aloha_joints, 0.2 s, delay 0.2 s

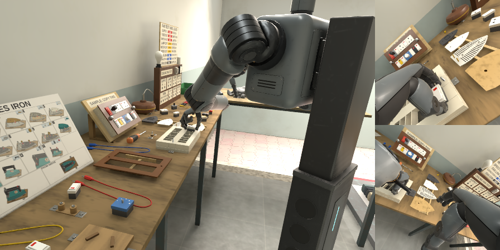R joints 8 40 0 121 45 -84 5, 539 -302 232, -2 0 -100, 94 34 -1, 96, tips 17 -13 122, 29 106 123, 6 107 125, -18 107 121. L joints 49 -2 -68 60 9 -88 104, 584 -92 61, 1 0 -100, -85 -53 -1, 42, tips 18 -15 124, 26 -74 125, 6 -74 125, -14 -42 56. Torso joints 760. Base. Camera -320 778 463, 70 -65 -30, -67 -74 6
[0.861, -0.030, -1.194, 1.047, 0.153, -1.531, 1.813, 0.44, 0.018, -0.015, 0.124, 0.026, -0.074, 0.125, 0.006, -0.074, 0.125, -0.014, -0.042, 0.056, 0.146, 0.702, -0.004, 2.109, 0.790, -1.470, 0.083, 1.00, 0.017, -0.013, 0.122, 0.029, 0.106, 0.123, 0.006, 0.107, 0.125, -0.018, 0.107, 0.121, 0.760, 0.000, 0.000, 0.000]

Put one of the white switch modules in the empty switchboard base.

[0.888, -0.006, -1.229, 1.075, 0.202, -1.542, 1.838, 0.56, 0.018, -0.008, 0.124, 0.027, -0.085, 0.125, 0.006, -0.085, 0.125, -0.014, -0.041, 0.060, 0.144, 0.701, -0.004, 2.109, 0.789, -1.469, 0.083, 1.00, 0.017, -0.013, 0.122, 0.029, 0.106, 0.124, 0.006, 0.106, 0.125, -0.018, 0.107, 0.121, 0.761, 0.000, 0.000, 0.000]
